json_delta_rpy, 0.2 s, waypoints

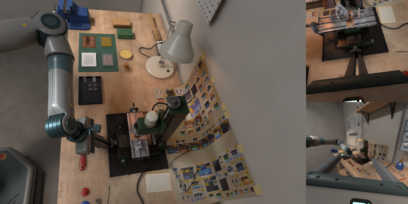R 663 -34 1219, -16 98 -7, 97 15 -18, 128. L 538 537 900, 35 35 -87, 70 -71 0, 10. Camera 723 351 1698, -16 52 -84, 81 56 19

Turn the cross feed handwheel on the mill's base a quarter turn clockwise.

{"right": {"position": {"x": -0.3, "y": 0.2, "z": 0.1}, "rotation": {"roll": 0.1, "pitch": -0.1, "yaw": 0.0}}, "left": {"position": {"x": -0.5, "y": 1.0, "z": 0.6}, "rotation": {"roll": -0.1, "pitch": 0.0, "yaw": 0.0}, "grip": 0.18}}
